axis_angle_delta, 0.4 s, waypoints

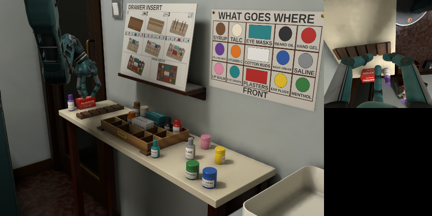R 287 354 927, 1 3 -100, -91 41 1, 28, tips 0 -23 153, 19 11 152, -19 11 152. Base. Camera -54 -1131 1335, 41 86 -31, 90 -44 -1

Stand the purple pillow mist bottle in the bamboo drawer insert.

position: -5.8 12.6 0.4; rotation: -0.49 0.10 0.87 3.8; gripper: 2.9; thumb: 0.0 0.0 0.0; index: 0.0 0.1 0.0; middle: 0.0 0.0 0.0
base: 0.0 0.0 0.0
